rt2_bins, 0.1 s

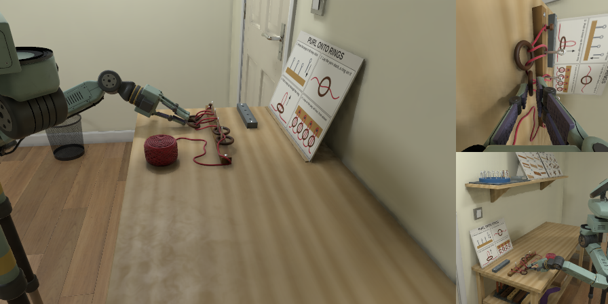R 649 142 35, 73 -51 -45, 37 -26 89, 15. Base. Camera 194 -746 462, 51 71 -49, 82 -57 4

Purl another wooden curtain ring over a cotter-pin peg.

0 125 130 129 130 130 128 223 128 128 128
